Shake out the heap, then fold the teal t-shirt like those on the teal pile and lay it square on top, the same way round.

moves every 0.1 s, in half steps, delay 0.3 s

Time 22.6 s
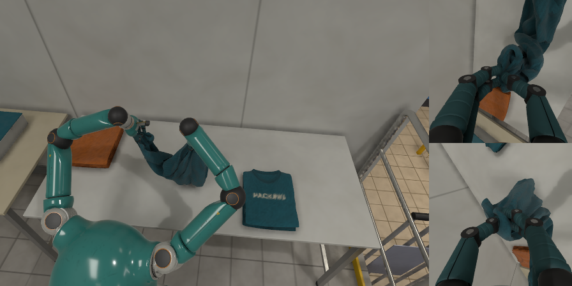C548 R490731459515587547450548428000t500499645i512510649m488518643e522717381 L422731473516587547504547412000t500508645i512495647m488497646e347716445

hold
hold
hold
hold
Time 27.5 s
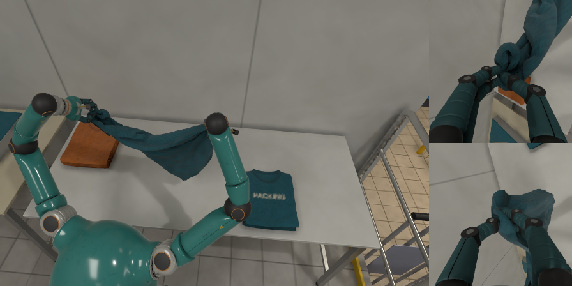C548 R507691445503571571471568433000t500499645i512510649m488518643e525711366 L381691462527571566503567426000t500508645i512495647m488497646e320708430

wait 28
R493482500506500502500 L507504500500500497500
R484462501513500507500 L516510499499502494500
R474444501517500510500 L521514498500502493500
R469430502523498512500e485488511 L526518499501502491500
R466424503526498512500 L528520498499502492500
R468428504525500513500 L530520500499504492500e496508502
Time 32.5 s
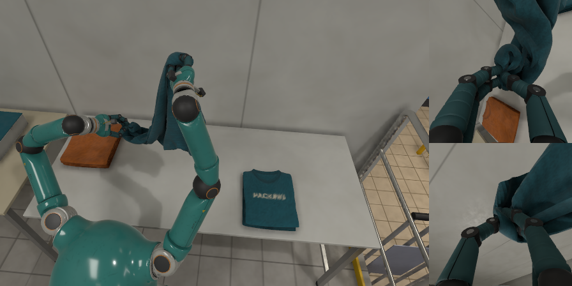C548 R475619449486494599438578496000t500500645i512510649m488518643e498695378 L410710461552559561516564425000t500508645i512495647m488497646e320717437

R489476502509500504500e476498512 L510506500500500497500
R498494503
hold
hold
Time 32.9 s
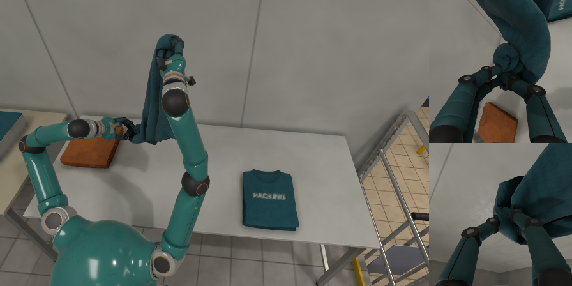C548 R470607449487480597432573506000t500500645i512510649m488518643e489691379 L415714461555557560518563424000t500508645i512495647m488497646e321719439

hold
Lt500472482i500523487m500522487
Lt500482489i500514492m500512492
Lt500505498i500492499m500490499
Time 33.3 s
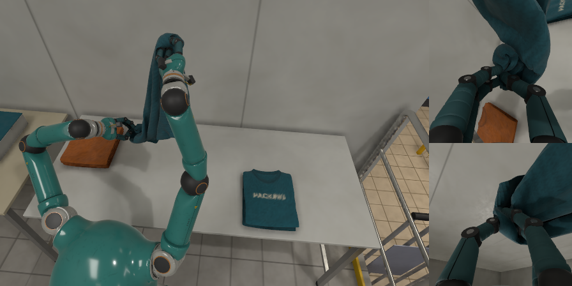C548 R470607449487479597432573507000t500500645i512510649m488518643e488691379 L415714461555557560518563424000t500508645i512495647m488497646e321719439

Lt500523500i500475500m500474500
Lt500527501i500472500m500471501
Lt500523502i500477501m500476501
Lt500510501i500489500m500489500
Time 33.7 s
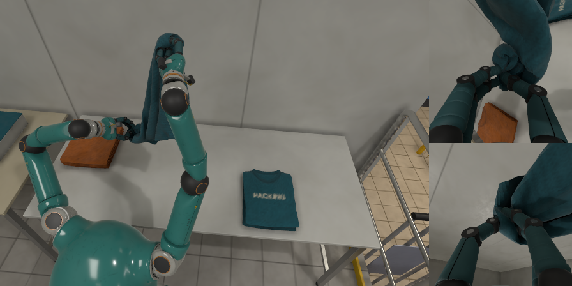C548 R470607449487479597432573507000t500500645i512510649m488518643e488691379 L415714461555557560518563424008t500513644i512488646m488489645e321719439

Lt500502500i500497500
hold
hold
hold
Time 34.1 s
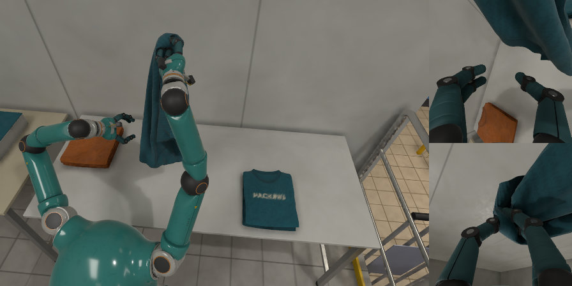C548 R470607450487479597432573507000t500500645i512510649m488518643e488691379 L415714461555557560518563424051t500535646i512467647m488467646e321719439

hold
L492502501499502494500t500503500i500497500m500498500
L484504501497502488500t500511500i500489500m500489500
L476504502494504481500t500519500i500481500m500481500
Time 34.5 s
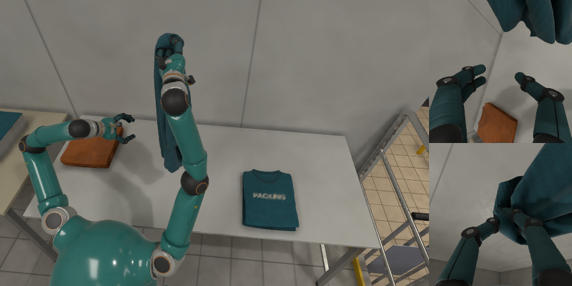C548 R470607450487479597432573507000t500500645i512510649m488518643e488691379 L415714461555557560518563424050t500534645i512467647m488467646e321719439

L472506504492506477500t500522500i500478500m500478500
L469506505492506474500
L468506504492506474500
L468508504490506476500
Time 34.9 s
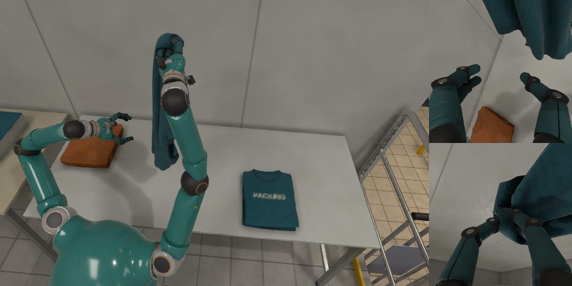C548 R470607449487479597432573507000t500500645i512510649m488518643e488691379 L411715462564551557524557421083t500551646i512450647m488450647e311725436

L469508505490506476500
L471508506492506474500
L470508503493506475500
L470506503493506475500
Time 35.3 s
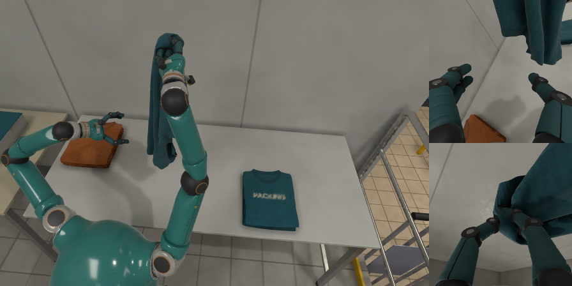C548 R470607449487479597432573507000t500500645i512510649m488518643e488691379 L405716463576542551531546417099t500559645i512442647m488442647e298732429

L470506503492506474500
L469508505492506474500
L469508505490506476500
L471508506490506476500
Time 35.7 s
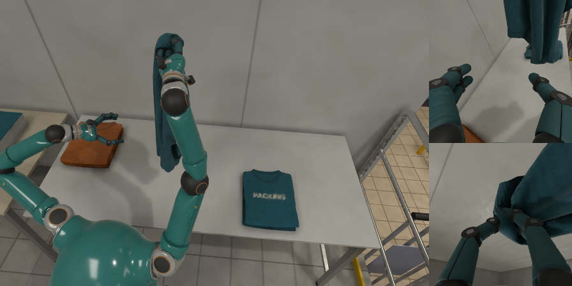C548 R470607449487479597432573507000t500500645i512510649m488518643e488691379 L398717463585528545535535413100t500559645i512442647m488442647e287736416

L472508504493506475500
L478506504494504481500
L483504503496504485500
L490502503497502490500
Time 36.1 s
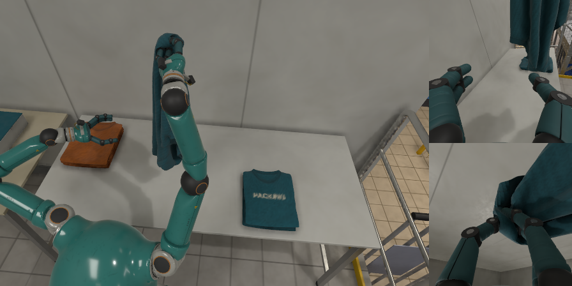C548 R470607449487479597432573507000t500500645i512510649m488518643e488691379 L392719464591514540536522409100t500559645i512442647m488442647e281738403

hold
hold
hold
hold
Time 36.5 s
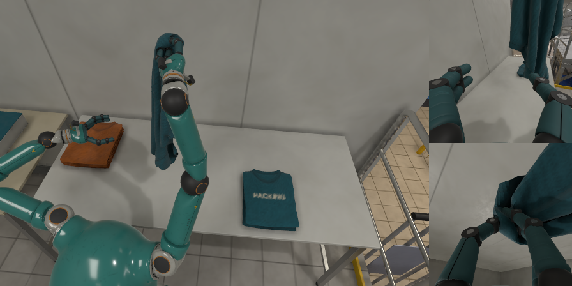C548 R470607450487479597432573507000t500500645i512510649m488518643e488691379 L390719465592508538536518409100t500559645i512442647m488442647e280739400

hold
hold
hold
hold
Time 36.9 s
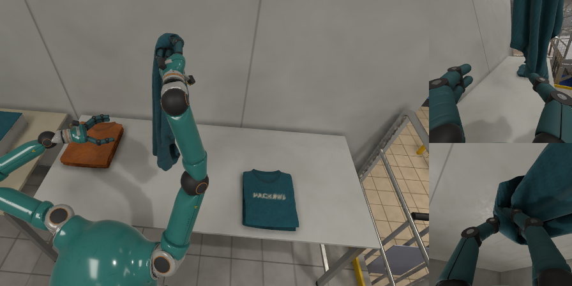C548 R470607449487479597432573507000t500500645i512510649m488518643e488691379 L390719465592508538536518409100t500559645i512442647m488442647e280739400

hold
hold
hold
hold
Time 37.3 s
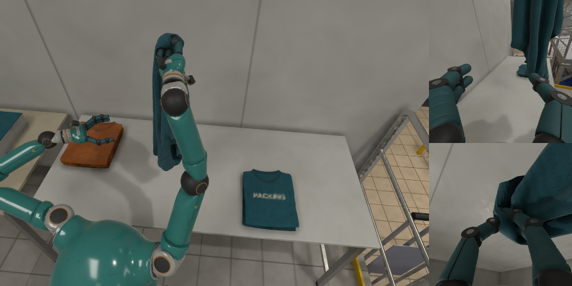C548 R470607449487479597432573507000t500500645i512510649m488518643e488691379 L390719465592508538536518409100t500559645i512442647m488442647e280739400

hold
hold
hold
hold
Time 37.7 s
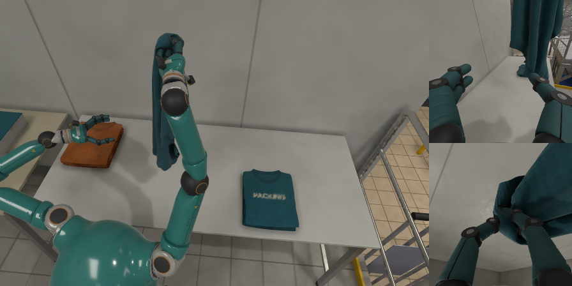C548 R470607449487479597432573507000t500500645i512510650m488518643e488691379 L390719465592508538536518409100t500559645i512442647m488442647e280739400

hold
hold
hold
hold
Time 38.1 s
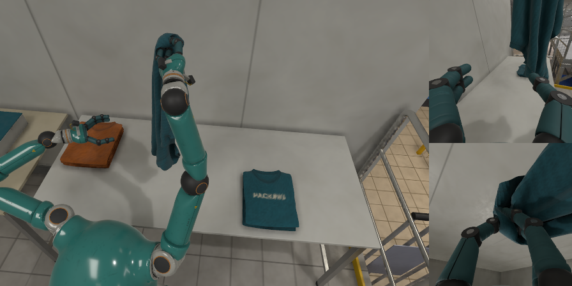C548 R470607449487479597432573507000t500500645i512510650m488518643e488691379 L390719465592508538536518409100t500559645i512442647m488442647e280739400

hold
hold
hold
R508508499497500500500 L494504501499500504500
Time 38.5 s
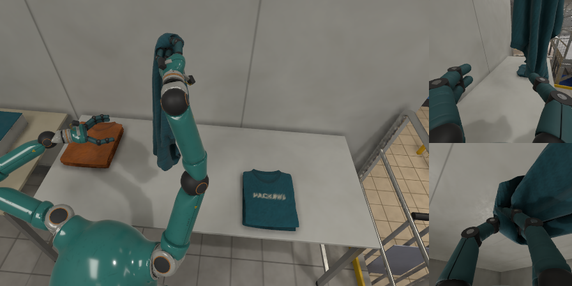C548 R470607449487479597432573507000t500500645i512510650m488518643e488691379 L390719465592508538536518409100t500559645i512442647m488442647e280739400

R518518496494500501500 L490508503497498508500
R527526493493500500500 L489510505496498509500
R533532492490500497500 L486512505495498514500
R533536492488500499500 L483512507494498515500
R533536492488500499500 L483512507495498514500
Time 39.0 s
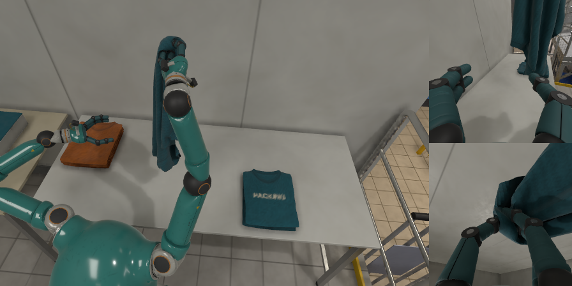C548 R473610449487483598432573504000t500500645i512510650m488518643e492693380 L388721465591513539536517408100t500559645i512442647m488442647e280738400

R533536492488500499500 L485514507495496514500
R536536491488500499500 L484514508494496515500
R536534491488500499500 L483514507494498515500
R535536493488498499500 L483514507495498514500
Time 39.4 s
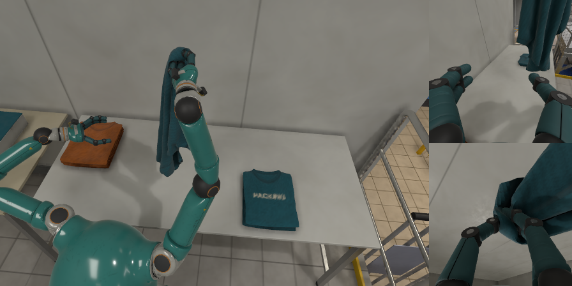C548 R480619447487491599433574498000t500500645i512510650m488518643e500697379 L384724467588525540536518409100t500559645i512442647m488442647e280738399

R533536492488498499500 L485512507495498514500
R534536490487500501500 L485514507494496515500
R534536490487500501500 L484514508494496515500
R534536490487500498500 L483514507495498514500
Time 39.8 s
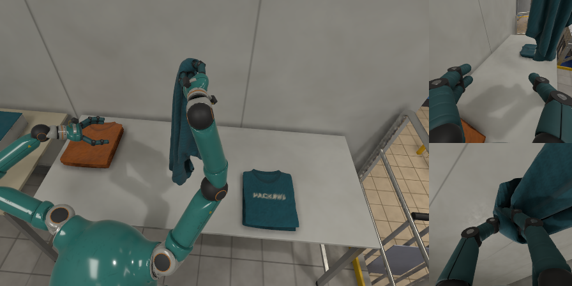C548 R487626445487498599434575492000t500500645i512510650m488518643e505699379 L381727468585535540536518408100t500559645i512442647m488442647e280737400

R535536493487500498500 L483514507495498514500
R535534493488500499500 L483512507497496515500
R535536493488500499500 L485514507494496515500
R534536490488500499500 L484514508494498515500
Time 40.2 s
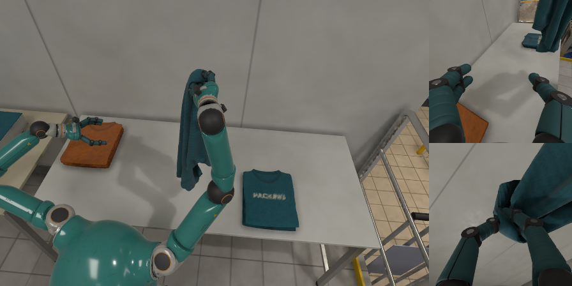C548 R496635443487509599435574485000t500500645i512510650m488518643e512703377 L376730470579547540536518408100t500559645i512442647m488442647e281737402

R534536490488500499500 L484514508495498514500
R536536491488500499500 L483514507495496514500
R534534490488500499500 L483514507494496515500
R534536490488500499500 L485514507494498515500
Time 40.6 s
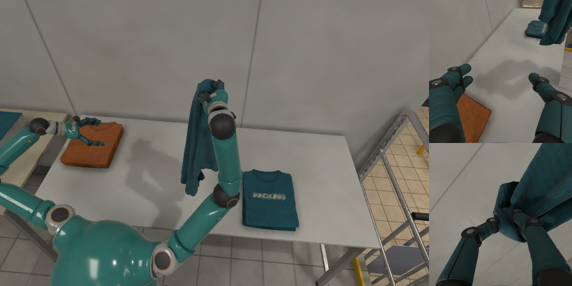C548 R503643441487517598435573479000t500500645i512510650m488518643e517707376 L373734471572557540536518408100t500559645i512442647m488442647e282737405

R533536492488500499500 L485514507495498514500
R535534493488500499500 L485512507495496514500
R527528493490500500500 L486510505496498512500
R519520494493500500500 L492508504497498508500
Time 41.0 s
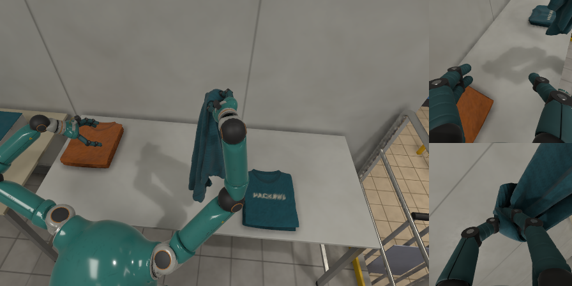C548 R511651439487525596436572473000t500500645i512510650m488519643e521710374 L369737473565566538536518408100t500559645i512442647m488442647e284737408

R511512498496500499500 L495506504498498506500
hold
hold
hold
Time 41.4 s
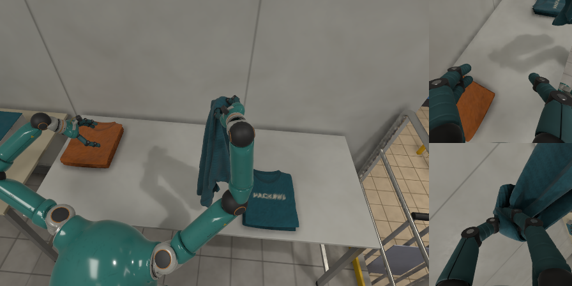C548 R516656437487530594437571469000t500500645i512510650m488519643e523712373 L367739474559571538537518409100t500559645i512442647m488442647e285737411

hold
hold
hold
hold
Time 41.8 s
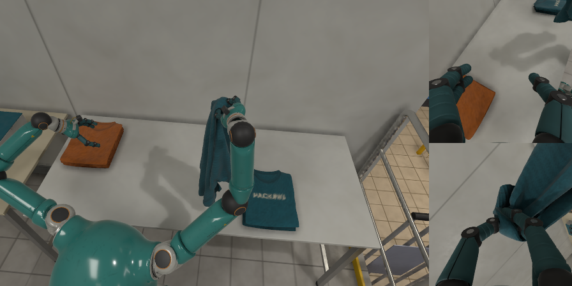C548 R516656437487531594437571469000t500500645i512510650m488519643e523712373 L367739474559571538537518409100t500559645i512442647m488442647e285737411

hold
hold
hold
hold
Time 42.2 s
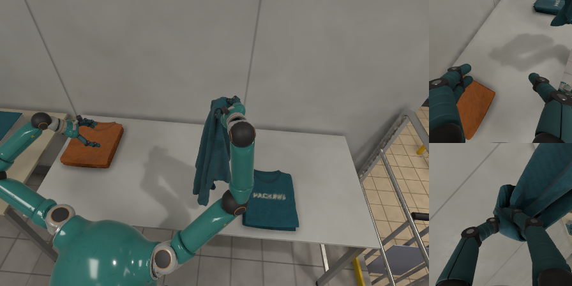C548 R516656438487531594437571469000t500500645i512510650m488519643e523712373 L367739474559571538536518409100t500559645i512442647m488442647e285737411

hold
hold
hold
hold
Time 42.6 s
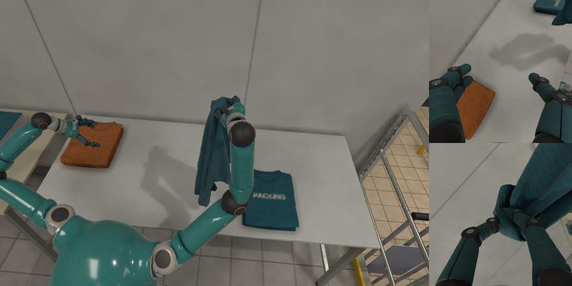C548 R516656438487531594437571469000t500500645i512510650m488519643e523712373 L367739474559571538536518409100t500559645i512442647m488442647e285737411

hold
hold
hold
hold
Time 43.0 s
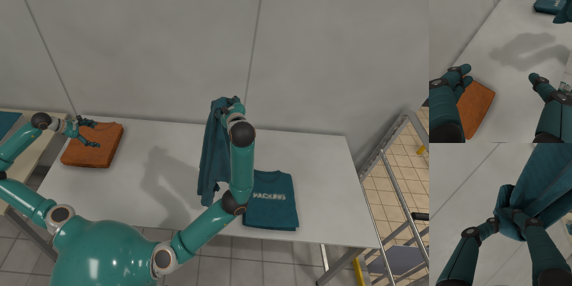C548 R516656438487531594437571469000t500500645i512510650m488519643e523712373 L367739474559571538536518409100t500559645i512442647m488442647e285737411

hold
hold
hold
hold
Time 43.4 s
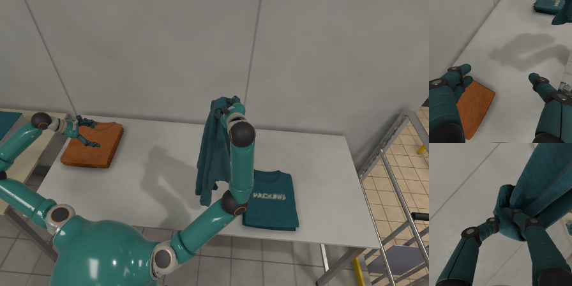C548 R516656438487531594437571469000t500500645i512510650m488519643e523712373 L367739474559571538536518409100t500559645i512442647m488442647e285737411

hold
hold
hold
hold
